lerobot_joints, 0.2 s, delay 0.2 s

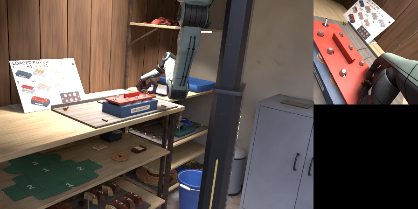R joints 64 19 98 35 -100 -57, 414 -413 98, 0 0 -100, 100 8 0, 14, tips 22 33 129, 23 80 130, 8 52 89, -13 49 80. Torso joints 703. Base. Camera -223 1355 528, 29 -92 -25, -94 -32 8
{"j1.pos": 64.3, "j2.pos": 19.1, "j3.pos": 98.2, "j4.pos": 34.6, "j5.pos": -99.8, "j6.pos": -57.3, "grip.pos": 12, "thumb_x.pos": 22.5, "thumb_y.pos": 32.9, "thumb_z.pos": 129.1, "index_x.pos": 23.2, "index_y.pos": 80.3, "index_z.pos": 130.2, "middle_x.pos": 7.8, "middle_y.pos": 52.4, "middle_z.pos": 89.4, "ring_x.pos": -13.3, "ring_y.pos": 48.6, "ring_z.pos": 79.6, "t1.pos": 703.2, "forward.pos": 0.0, "left.pos": 0.0, "turn_left.pos": 0.0}

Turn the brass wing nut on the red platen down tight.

{"j1.pos": 61.5, "j2.pos": 13.0, "j3.pos": 107.2, "j4.pos": 23.3, "j5.pos": -90.8, "j6.pos": -34.7, "grip.pos": 6, "thumb_x.pos": 22.5, "thumb_y.pos": 38.0, "thumb_z.pos": 128.2, "index_x.pos": 24.2, "index_y.pos": 75.3, "index_z.pos": 130.2, "middle_x.pos": 7.7, "middle_y.pos": 52.3, "middle_z.pos": 89.4, "ring_x.pos": -13.2, "ring_y.pos": 48.7, "ring_z.pos": 79.8, "t1.pos": 703.2, "forward.pos": 0.0, "left.pos": 0.0, "turn_left.pos": 0.0}
